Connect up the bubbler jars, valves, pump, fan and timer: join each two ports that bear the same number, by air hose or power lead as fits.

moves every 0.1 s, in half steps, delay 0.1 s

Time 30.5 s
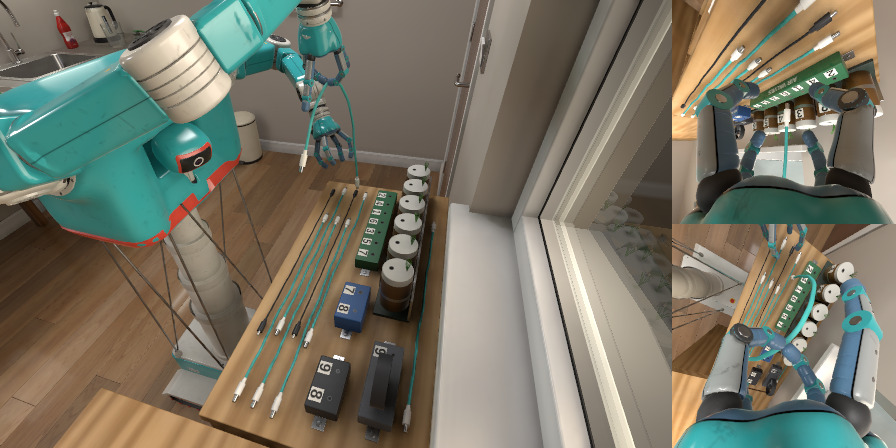C541 R495556425514596522585500447001t500493612i576500622m500507612r415500618e453529355 L499628469535580451532539586072t500543623i542500623m500458623r458500623e448574559

R500496502
hold
hold
R498498502
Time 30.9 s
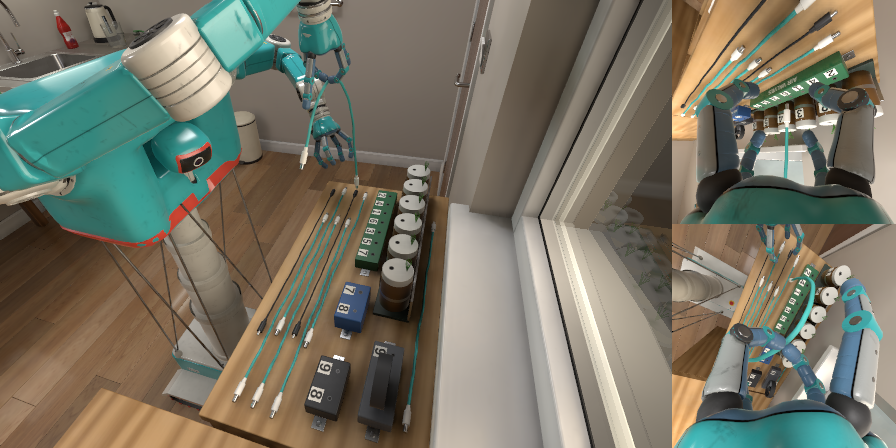C541 R496555425515596523585500447001t500493612i576500622m500507612r415500618e453529355 L499628469535580451532539586072t500543623i542500623m500458623r458500623e448574559

L500498500t500496500i496500500m500504500r504500500
L506500493t500488500i488500500m500512500r512500500
L514502485t500488500i488500500m500512500r512500500
L523506472t500489500i488500500m500512500r512500500
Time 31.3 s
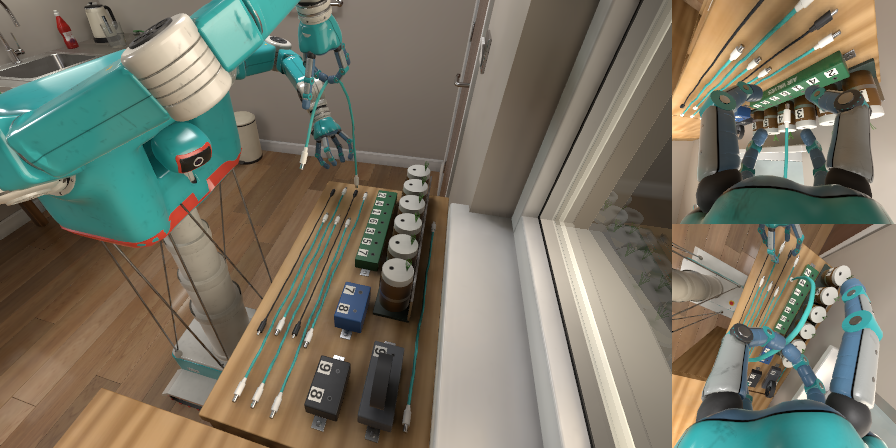C541 R496556425515596523585500447001t500493612i576500622m500507612r415500618e453529355 L501628467535580451532539586054t500533623i534500623m500466623r466500623e450577557

L529510461t500490497i486500496m500514496r514500496
L532512456t500498500i498500500m500502500r502500500
L531512456t500491497i487500496m500513496r513500496
L527512455502500498500t500481492i474500487m500526487r526500487
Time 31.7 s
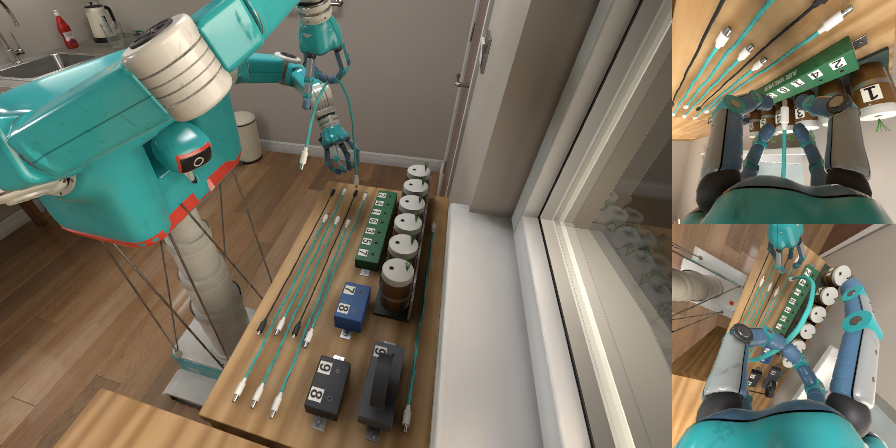C541 R496556425515596523585500447001t500493612i576500622m500507612r415500618e453529355 L507631458535580451532539586036t500525622i524500622m500476622r476500622e458588550

L524510456t500497500i495500499m500505499r505500499
L520506466t500509504i512500505m500488505r488500505
L513502478
L504500491
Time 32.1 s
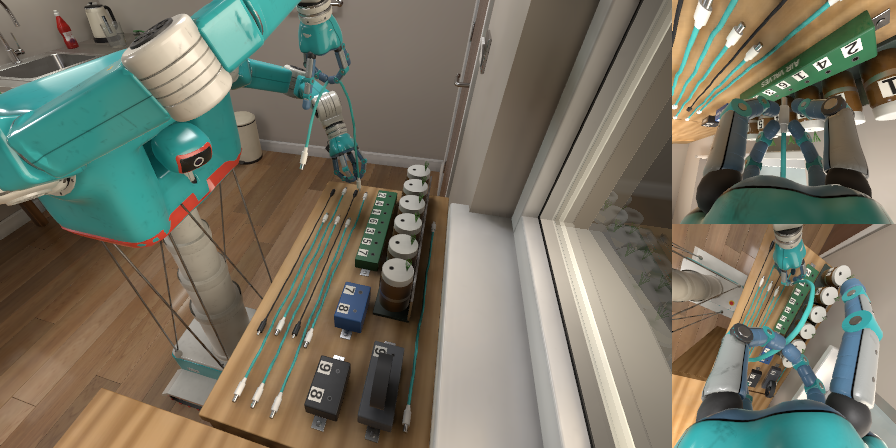C541 R496556425515596523585500447001t500493612i576500622m500507612r415500618e453529355 L512633451535580452532538587033t500525623i522500622m500478622r478500622e464595543

L500498498
hold
hold
hold
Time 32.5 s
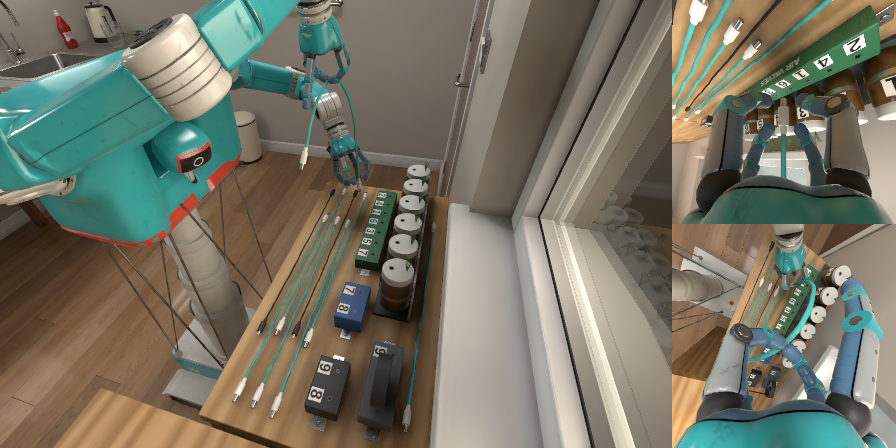C541 R496556425515596523585500447001t500493612i576500622m500507612r415500618e453529355 L512634451535580452532538587040t500527623i526500623m500474623r474500623e464595542

hold
hold
hold
hold
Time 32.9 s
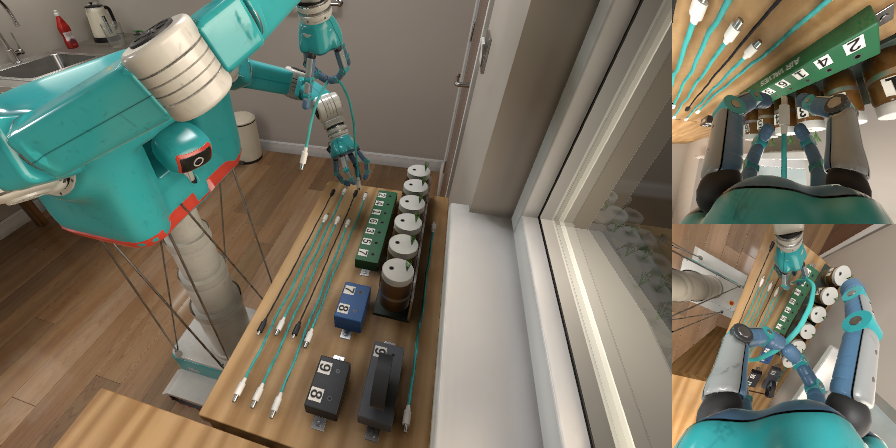C541 R496556425515596523585500447001t500493612i576500622m500507612r415500618e453529355 L512634451535580452532538587040t500527623i526500623m500474623r474500623e464595542

hold
hold
hold
hold
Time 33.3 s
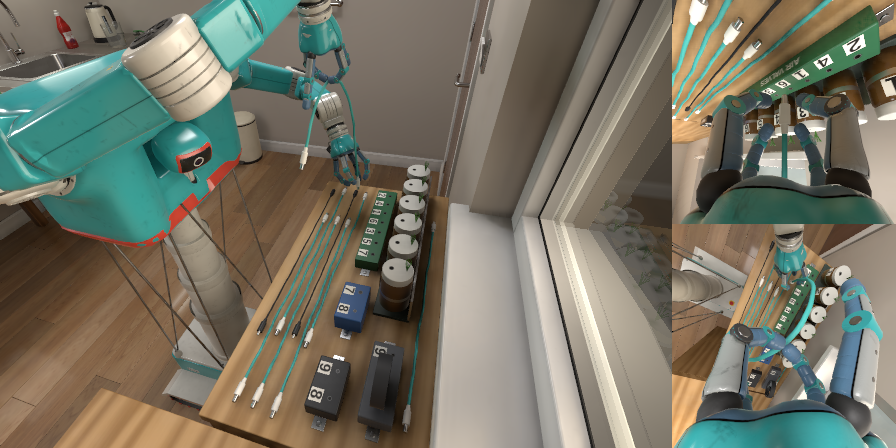C541 R496556425515596523585500447001t500493612i576500622m500507612r415500618e453529355 L512634451535580452532538587040t500527623i526500623m500474623r474500623e464595542

hold
hold
hold
hold
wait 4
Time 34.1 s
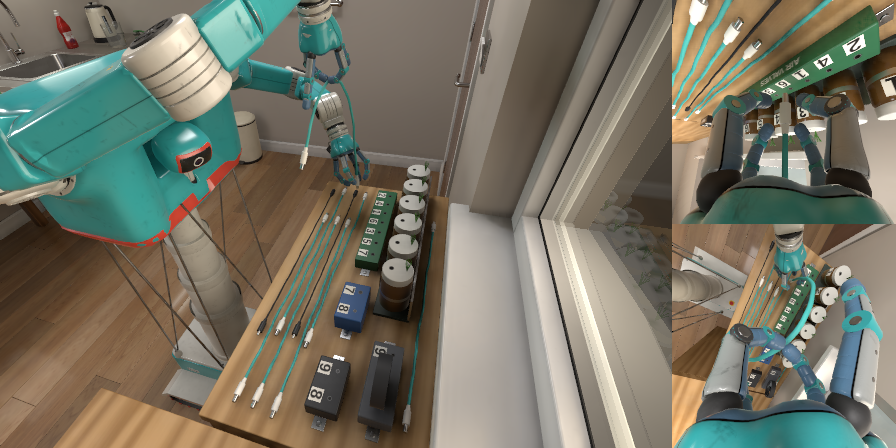C541 R496556425515596523585500447001t500493612i576500622m500507612r415500618e453529355 L512634451535580452532538587040t500527623i526500623m500474623r474500623e464595542

hold
L500498500t500495500i495500500m500505500r505500500
L504500499
Lt500495500i495500500m500505500r505500500
Lt500495500i495500500m500505500r505500500
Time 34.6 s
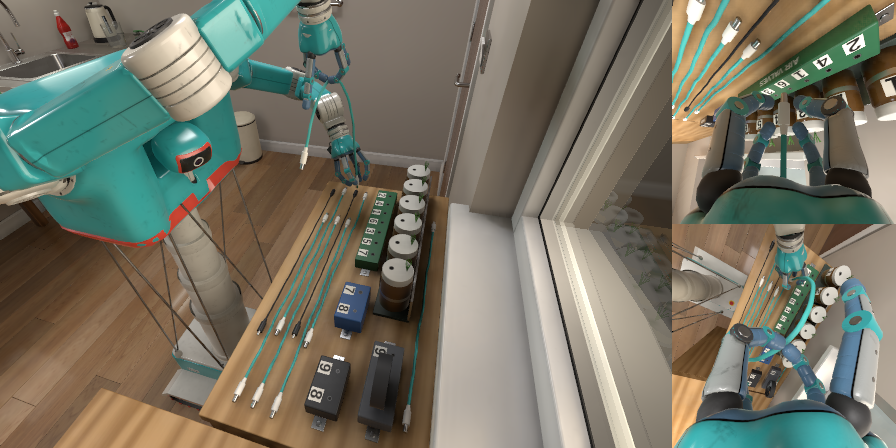C541 R496556425515596523585500447001t500493612i576500622m500507612r415500618e453529355 L513634451535580452532538587031t500522623i522500623m500478623r478500623e464595542

Lt500495500i495500500m500505500r505500500
Lt500495500i495500500m500505500r505500500
Lt500495500i494500500m500506500r506500500
Lt500495500i494500500m500506500r506500500
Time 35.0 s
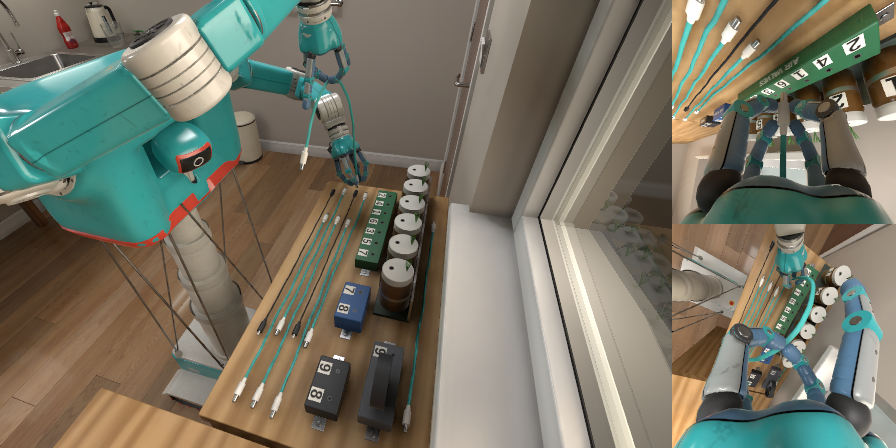C541 R496556425515596523585500447001t500493612i576500622m500507612r415500618e453529355 L513634451535580452532538587019t500516623i517500624m500483624r483500623e464595542

Lt500495500i494500500m500506500r506500500
Lt500500499i499500500m500506500r506500500
Li501500499m500502499r506500499
Lt500491495i487500493m500512493r512500493
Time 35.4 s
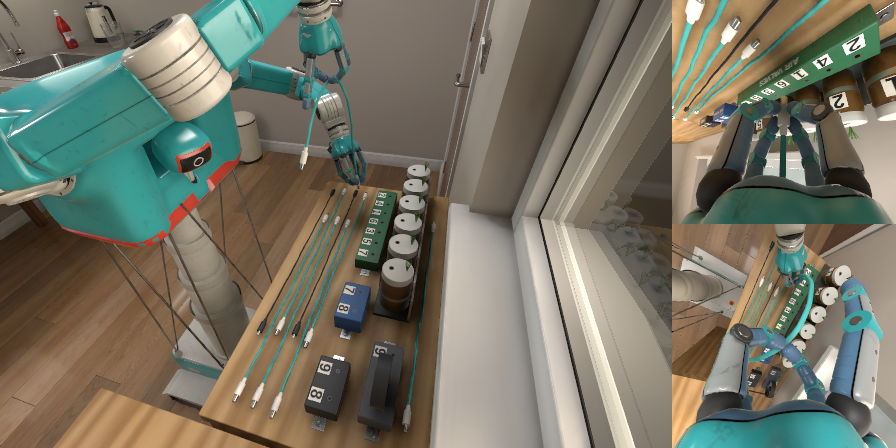C541 R496556425515596523585500447001t500493612i576500622m500507612r415500618e453529355 L513634451535580452532538587013t500514623i514500624m500488624r489500624e464595542

Lt500483491i476500485m500522485r522500485
Lt500483491i475500485m500522485r521500485
Lt500485492m500521487r519500487
Lm500520487r519500487
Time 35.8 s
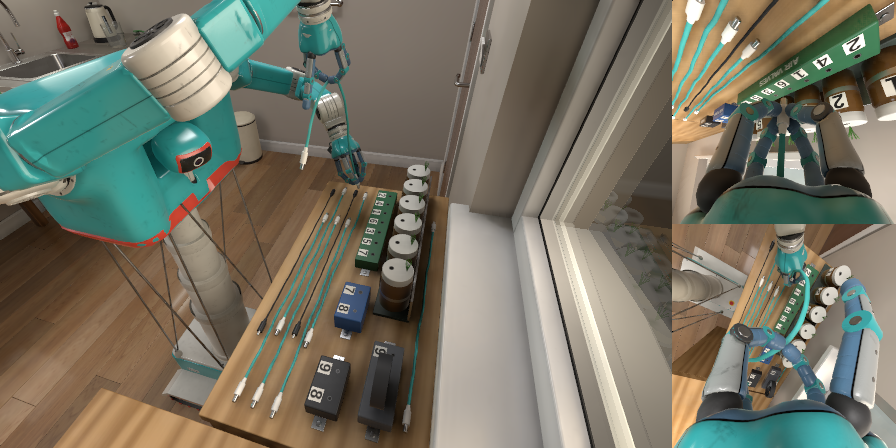C541 R496556425515596523585500447001t500493612i576500622m500507612r415500618e453529355 L513634451535580452532538587007t500511622i512500623m500490622r491500622e464595542

Li476500485
Lt500484490i475500484m500521486r520500486
Lt500483490
Li474500483m500522485r521500485
Lt500483489i474500482
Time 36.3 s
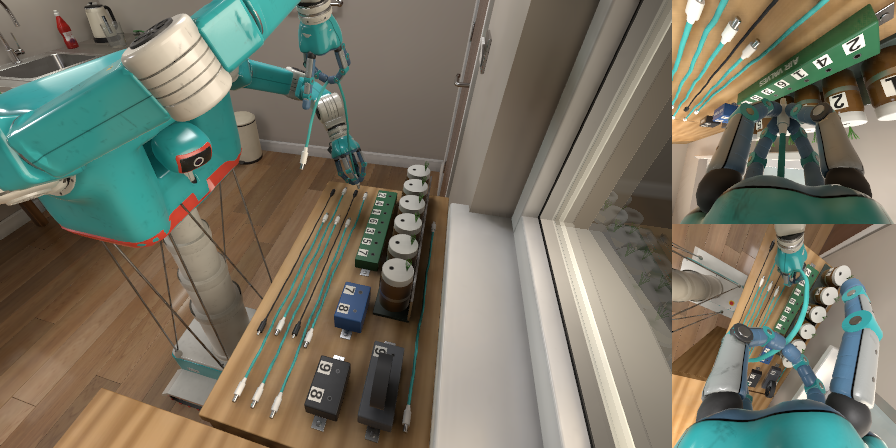C541 R496556425515596523585500447001t500493612i576500622m500507612r415500618e453529355 L513634451535580452532538587007t500511622i512500623m500491622r491500622e465595542

Lt500482489i473500482m500523485r522500485
Li472500481m500523484r522500484
Lt500481488m500524483r523500483
Li471500480
R500500500e500496500 L500494502500498502500t500481487i471500479
R502506500e500498498 L505488503500496502500t500480487m500525482r524500482
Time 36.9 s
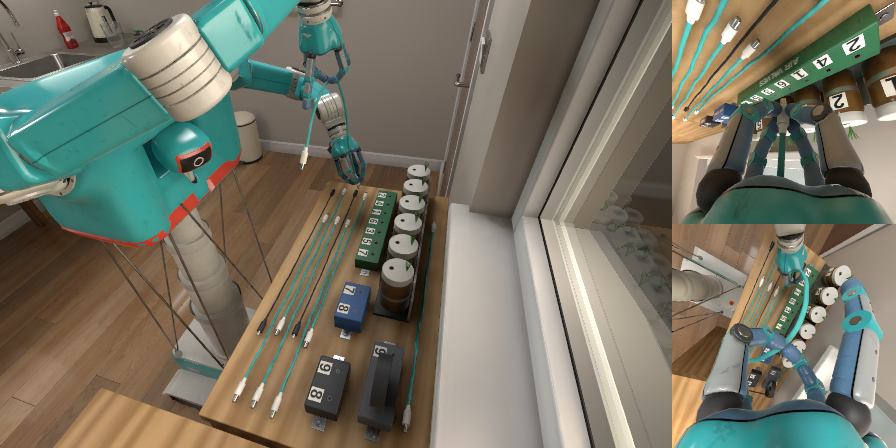C541 R496556425515596523585500447001t500493612i576500622m500507612r415500618e453528354 L513634451535580452532538587007t500511622i512500623m500491622r492500622e465595542

R506516499502502500500 L513480507502492502500i470500478
R511532498504504501500 L523470509503488507500t500479486i469500477m500526481r525500481
R516546500504506501500 L534460514504482509500
R523560499504506501500 L545450518506478512500i469500476
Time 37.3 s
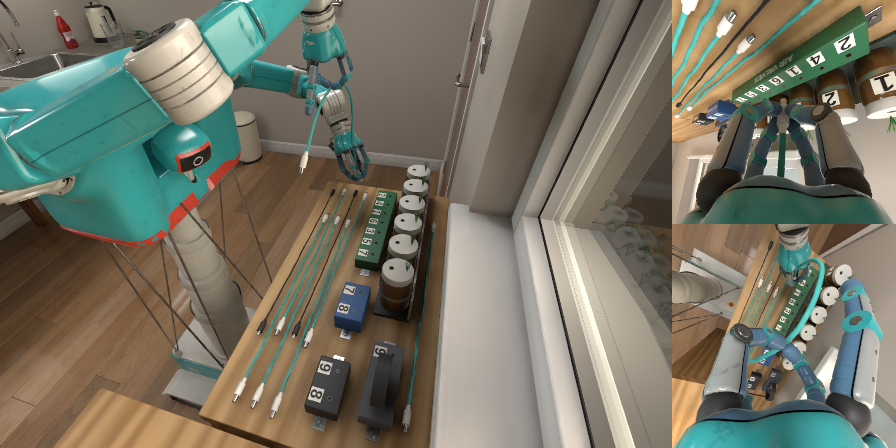C541 R498561425515596524584501445001t500493612i576500622m500507612r415500618e455532353 L517629452535582455524538589007t500511622i512500623m500491622r492500622e468592541

R525572499506506501500 L552446522508474512500
R529580498508508502500 L562448524507470514500
R531584499508508502500 L568458526507470516500
R531584499508508502500e510550494 L573468529509470516500
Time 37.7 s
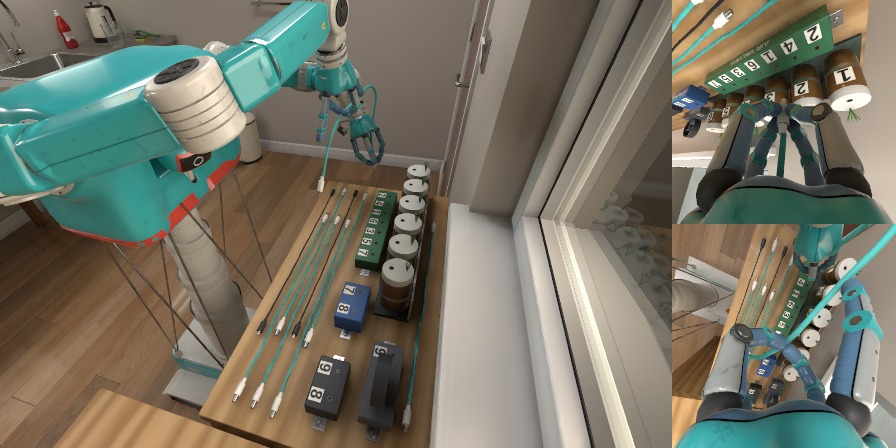C541 R504577425515595528581505441001t500493612i576500621m500507612r415500618e458543351 L529619458535587467502535594007t500511622i512500623m500491622r492500622e476586536

R529582498506508501500 L575480531509470514500
R527578498506508501500 L575492529508470512500
R525570499506506501500 L570504528506474512500
R521558499504506501500 L561514522506480510500
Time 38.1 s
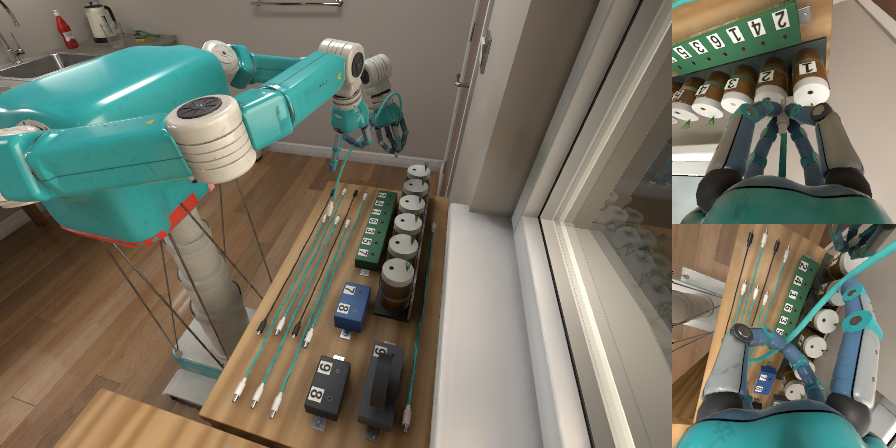C541 R511595425515593532577510437001t500493612i576500621m500507612r415500618e459554351 L546617464531593479477529593007t500511622i512500623m500491622r492500622e483583527

R515542499504504499500 L548520515505484507500t500478485r525499482
R510528500502504498500 L535524510503488503500
R504516501 L523524505502494500500
R500506502500500500500 L512522501
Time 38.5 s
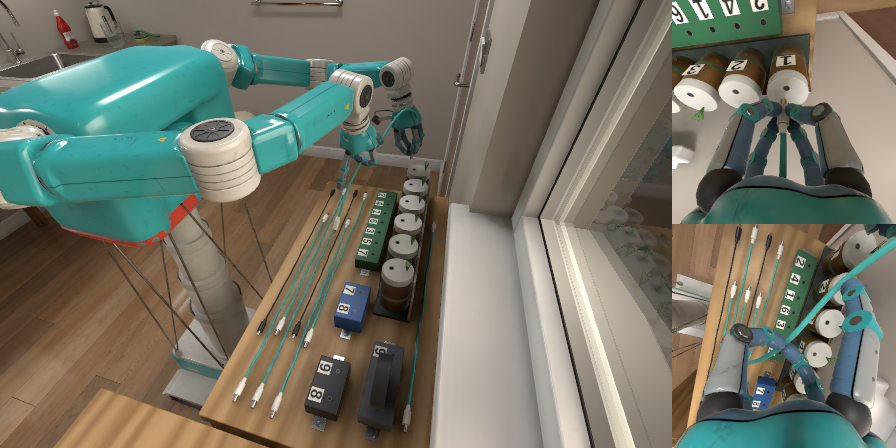C541 R515604424516593534575511435001t500493612i576500621m500507612r415500618e459559352 L556622467528595484466525591006t500511622i512500623m500491622r492500622e487584521

L507520497500498500500
R498496500 L502514498i468499475r524499482
L500506500
L498500500
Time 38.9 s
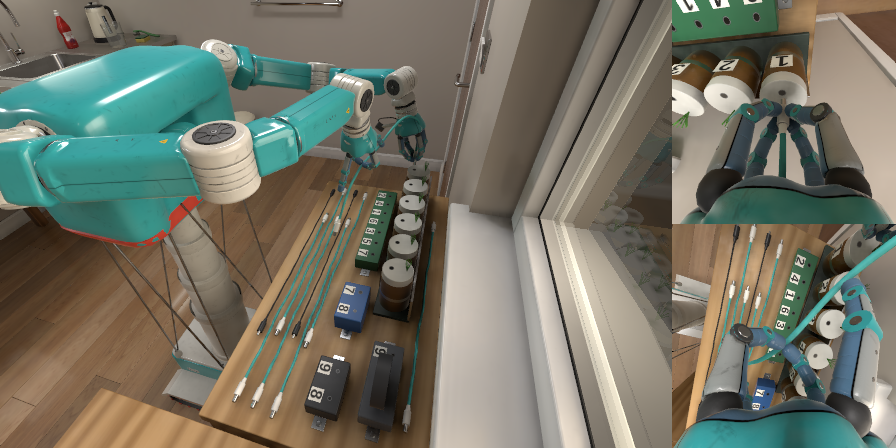C541 R515605424516593535575511435001t500493612i576500621m500507612r415500618e459559352 L558626467528595485465525590006t500511622i512500623m500491622r492500622e487585520

L498498500
hold
hold
L498500498503500503500
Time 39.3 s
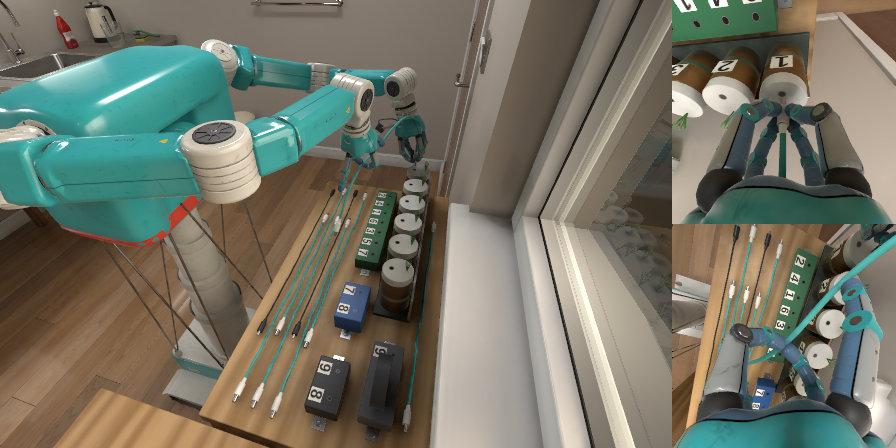C541 R515605424516593534575511435001t500493612i576500621m500507612r415500618e459559352 L558627467528595485465525590006t500511622i512500623m500491622r492500622e487585520

L499504496505500507500t500478484i468499475m500526482r524499483
L501506494505500507500
L501510496505500507500
L500510498i468499475r524499483
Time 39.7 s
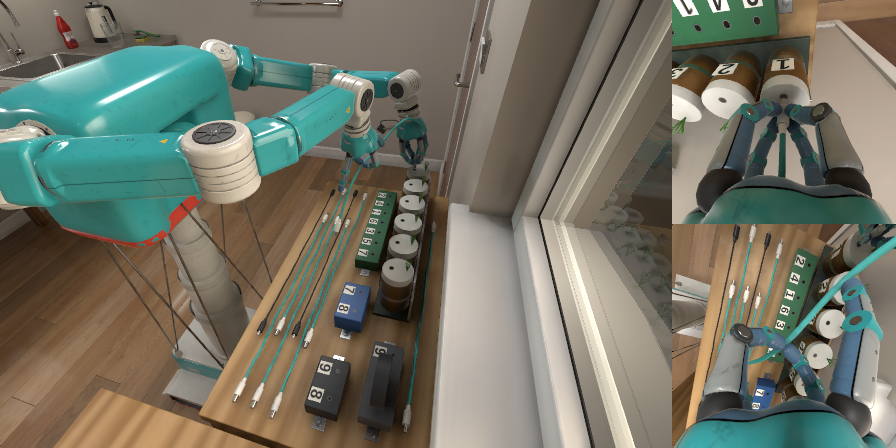C541 R515605424516593534575511435001t500493612i576500621m500507612r415500618e459559352 L558629466523597488464520591006t500510622i512500623m500490622r492500622e489585516

L500510498502500500500i468499474r524499483
L498508500i468499474r524499483
L498506502i468499475r524499483
Li468499475r524498483
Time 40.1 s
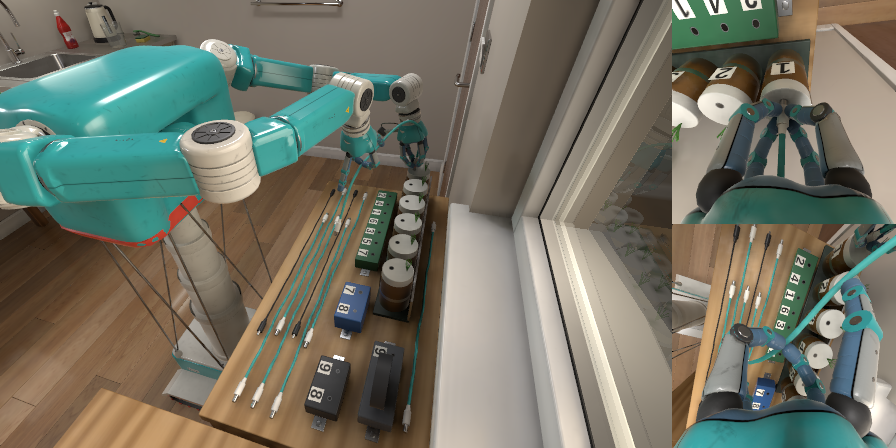C541 R515605425516593534575511435001t500493612i576500621m500507612r415500618e459559352 L558630466523597489464519591006t500510622i512500623m500490622r491500622e489586515

Li468499474r524498483
Li468499474r524498483
Li468499474r523498483
L498504500i468498475r523498484
L498510500i468498475r523498484
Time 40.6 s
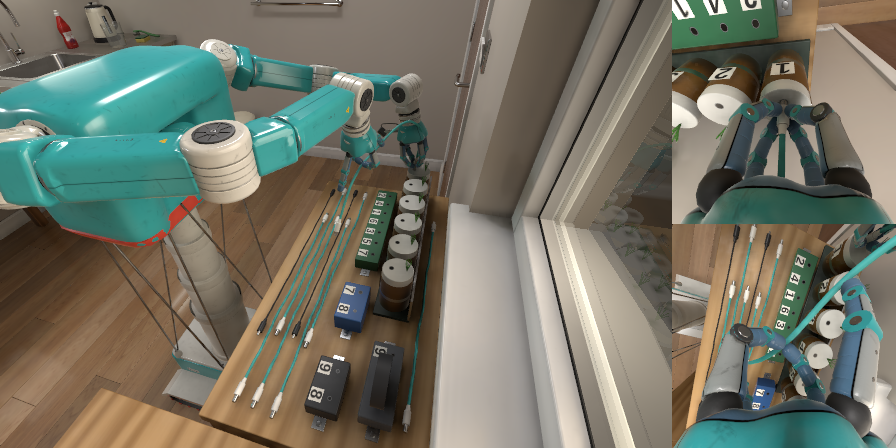C541 R515605424516593534575511435001t500493612i576500621m500507612r415500618e459559352 L558630466523597489464519591006t500510622i512500623m500490622r491500622e489586515

L498518500i468498475r523498484
L498526502i468498475r523498484
L498532502i468498475r523498484
L498538500i468498475r523498484
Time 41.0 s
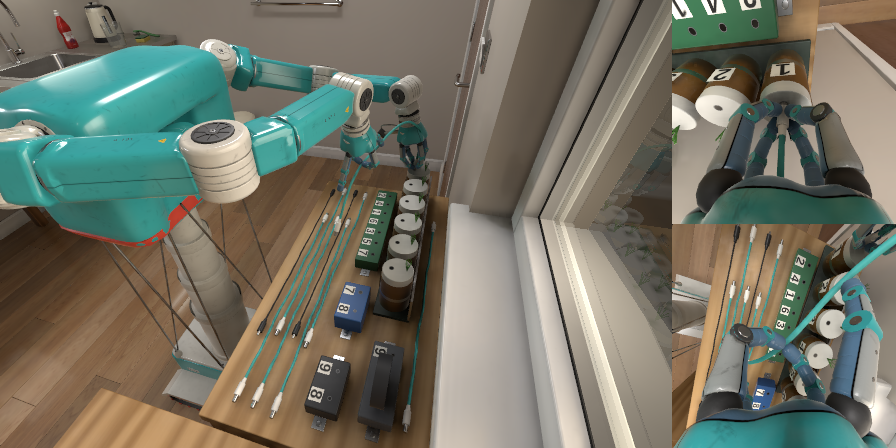C541 R514604424516592534575511435001t500493612i576500621m500507612r415500618e459559352 L558632466524596489464520591006t500510622i512500623m500490622r491500622e488587515

L498538500t500480487i470500478m500528478r527500479
L498530500
L500510500
L500502500
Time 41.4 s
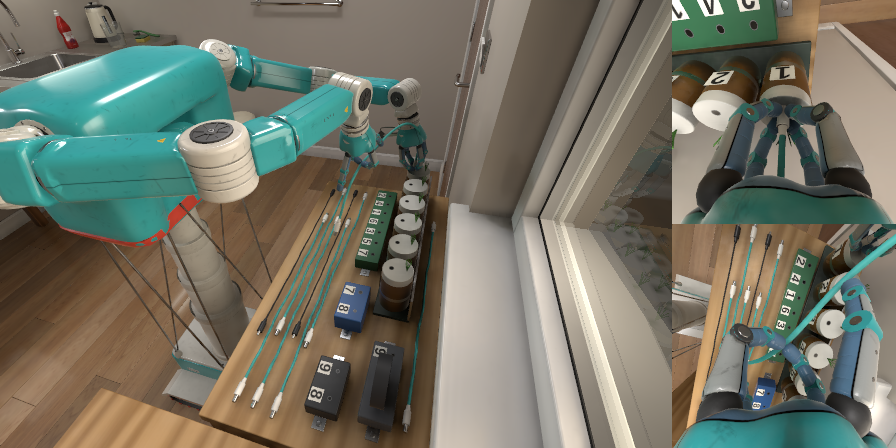C541 R514605425516593534575511435001t500493612i576500621m500507612r415500618e459559352 L558633466524596489464520591006t500510622i512500622m500491622r492500622e488587515

L498494500
L498494500
hold
hold
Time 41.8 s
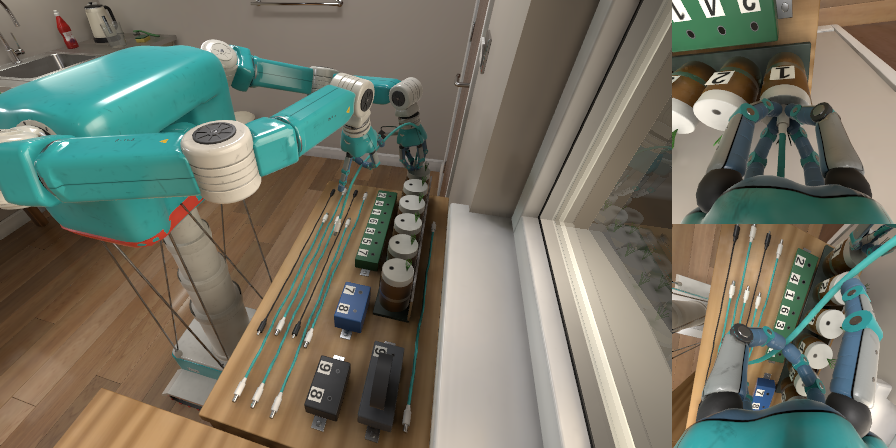C541 R515605425516593534575511435001t500493612i576500621m500507612r415500618e459559352 L558633466523597489464519591006t500511622i512500623m500491622r492500622e488587515

hold
Lt500489494i483500491m500515491r515500491
Lt500499500i499500500m500501500r501500500
Lt500501500i501500500m500499500r499500500
Lt500502499i502500499m500498499r498500499
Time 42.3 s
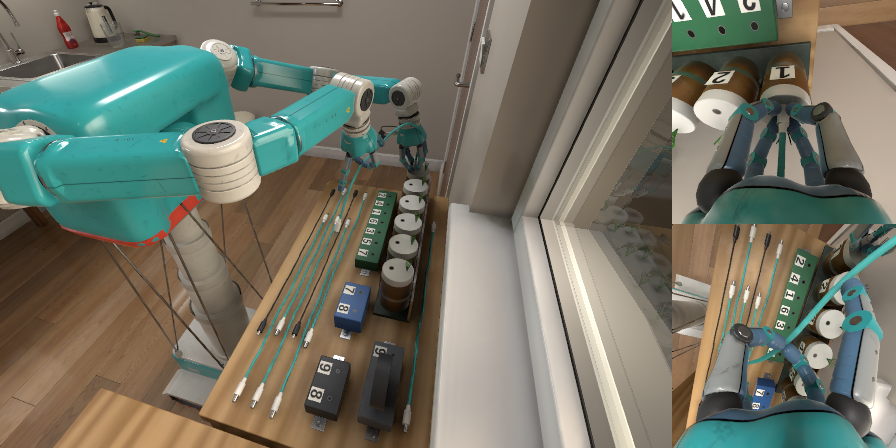C541 R515605425516593534575511435001t500493612i576500621m500507612r415500618e459559352 L558633466523597489464519591010t500513623i514500624m500489623r490500623e488587515

Lt500503499i503500499m500497499r497500499
Lt500508500i507500500m500491500r490500500
Lt500518500i516500500m500482501r481500501
Lt500523501i522500500m500476501r475500501
